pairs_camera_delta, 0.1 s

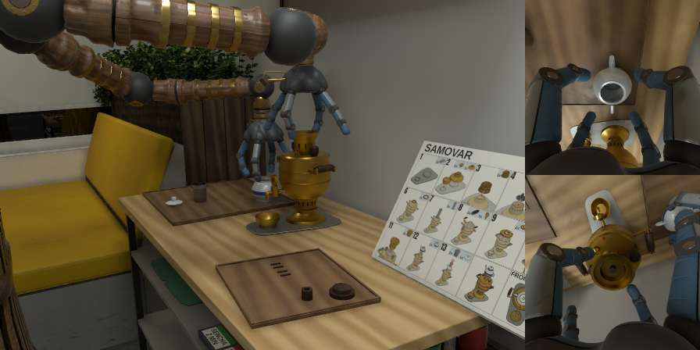R 118 -125 1377, 4 98 22, 63 -19 75, 94, tips 0 -57 179, 131 0 169, 1 57 178, -133 0 168. L 9 -9 1630, 4 98 22, 34 -22 92, 110, tips 0 65 179, 65 0 179, 0 -65 179, -65 0 179. Base. Camera 451, -4 -98 -22

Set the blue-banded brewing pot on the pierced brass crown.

R: position x=+2 y=-16 z=-10 rotation rx=-0.3 ry=-0.2 rz=+0.0 grip=+1 thumb thumb_x=+0 thumb_y=+0 thumb_z=+0 index index_x=+13 index_y=+0 index_z=-9 middle middle_x=+0 middle_y=+0 middle_z=+0 ring ring_x=-11 ring_y=+0 ring_z=-9 | L: position x=+0 y=+0 z=+0 rotation rx=+0.1 ry=+0.0 rz=+0.0 grip=+1 thumb thumb_x=+0 thumb_y=+0 thumb_z=+0 index index_x=+0 index_y=+0 index_z=+0 middle middle_x=+0 middle_y=+0 middle_z=+0 ring ring_x=+0 ring_y=+0 ring_z=+0
